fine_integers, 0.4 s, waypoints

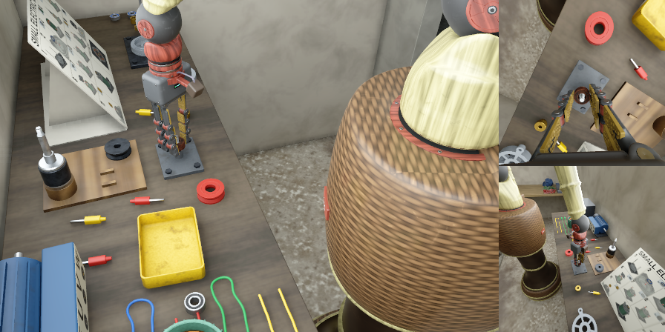R 509 -229 58, 0 0 -100, 58 81 0, 33. Camera 309 561 699, 4 -74 -67, -100 -4 -1
50870,-22904,5769,-9582,-29877,33,3318

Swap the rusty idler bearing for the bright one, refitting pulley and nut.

50999,-23045,6476,-21830,-22729,7,2361
